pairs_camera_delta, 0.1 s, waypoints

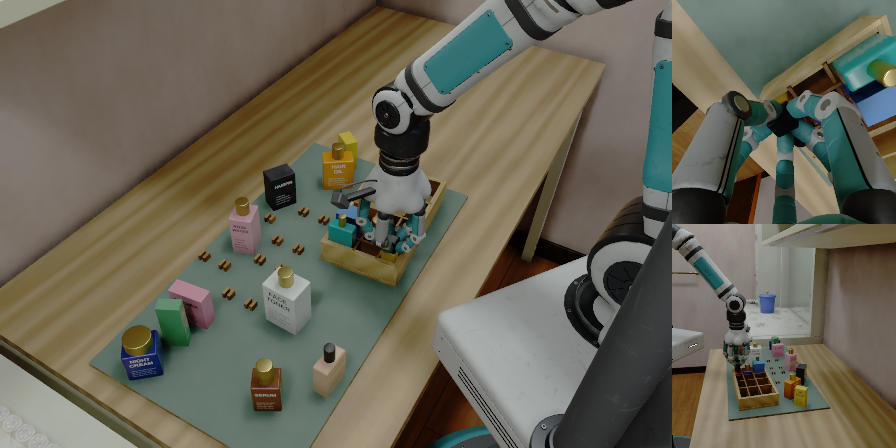R 91 25 982, -1 75 66, 44 -59 67, 15, tips 0 -17 145, 17 -6 146, 8 13 145, -8 13 145, -17 -6 146. Base. Camera 1545, 1 -73 -69

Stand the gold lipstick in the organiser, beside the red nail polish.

position x=+0 y=+2 z=+3 rotation rx=+0.2 ry=-0.1 rz=+0.0 grip=-14 thumb thumb_x=+0 thumb_y=+3 thumb_z=-2 index index_x=-5 index_y=+2 index_z=-2 middle middle_x=-1 middle_y=-4 middle_z=-1 ring ring_x=+0 ring_y=-3 ring_z=-1 little little_x=+5 little_y=+2 little_z=-2
